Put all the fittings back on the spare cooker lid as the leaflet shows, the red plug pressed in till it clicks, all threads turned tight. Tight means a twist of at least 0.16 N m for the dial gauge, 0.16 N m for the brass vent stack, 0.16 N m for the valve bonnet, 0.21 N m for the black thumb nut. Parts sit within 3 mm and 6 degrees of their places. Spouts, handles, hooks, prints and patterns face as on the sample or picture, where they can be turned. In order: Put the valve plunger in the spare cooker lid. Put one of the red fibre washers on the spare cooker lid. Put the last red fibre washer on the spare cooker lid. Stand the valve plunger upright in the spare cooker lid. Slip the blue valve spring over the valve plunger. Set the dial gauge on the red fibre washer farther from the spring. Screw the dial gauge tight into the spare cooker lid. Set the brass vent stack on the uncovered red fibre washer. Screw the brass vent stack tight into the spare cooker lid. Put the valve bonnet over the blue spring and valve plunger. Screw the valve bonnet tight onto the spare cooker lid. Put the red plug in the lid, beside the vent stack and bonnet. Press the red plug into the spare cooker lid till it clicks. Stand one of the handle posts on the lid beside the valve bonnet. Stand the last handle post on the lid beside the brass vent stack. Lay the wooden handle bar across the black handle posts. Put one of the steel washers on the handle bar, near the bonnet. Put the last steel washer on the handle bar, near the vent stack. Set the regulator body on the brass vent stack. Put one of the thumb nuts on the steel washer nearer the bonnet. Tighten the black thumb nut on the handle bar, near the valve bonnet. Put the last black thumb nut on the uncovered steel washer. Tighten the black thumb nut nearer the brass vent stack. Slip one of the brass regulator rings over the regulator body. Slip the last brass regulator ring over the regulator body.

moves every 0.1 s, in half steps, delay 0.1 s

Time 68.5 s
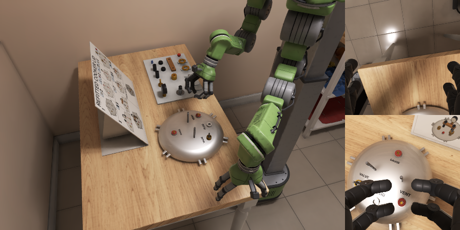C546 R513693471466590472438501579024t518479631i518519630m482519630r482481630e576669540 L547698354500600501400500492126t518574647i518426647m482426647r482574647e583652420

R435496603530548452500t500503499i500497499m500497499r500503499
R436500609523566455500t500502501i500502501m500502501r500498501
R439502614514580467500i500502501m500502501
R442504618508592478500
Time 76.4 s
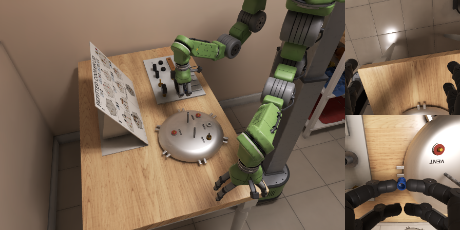C546 R506706479500600501526501404009t518487631i518512631m482509629r482491629e559671525 L547698354500600500400500492126t518574647i518426647m482426647r482574647e583652420

R553500385
R555504387t500502499i500497499m500500501r500499500
R555510387m500501501r500499501
R552518391
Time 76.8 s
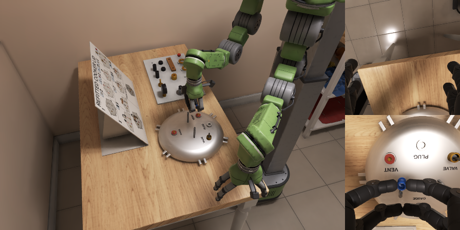C546 R517707453500600501526501404009t518487631i518512631m482508629r482492629e559671510 L547698354500600500400500492126t518574647i518426647m482426647r482574647e583652420

R547528400m500501500r500499501
R537536424t500501499i500498499
R523538457m500501500
R511530484r500499500
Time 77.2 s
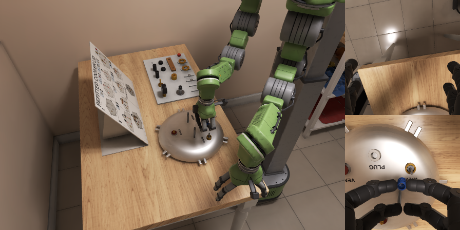C546 R526714434500600501526501404010t518487631i518512631m482509630r482491630e560669500 L547698354500600501400500492126t518574647i518426647m482426647r482574647e583652420

R504512497
hold
hold
Rt500502499i500497499m500499500r500501500
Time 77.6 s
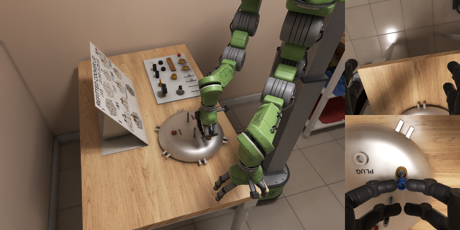C546 R527716433500600500526500404010t518486631i518512631m482509630r482490630e561670500 L547698354500600500400500493126t518574647i518426647m482426647r482574647e583652420

Rt500503499
hold
R501498504t500502499
hold
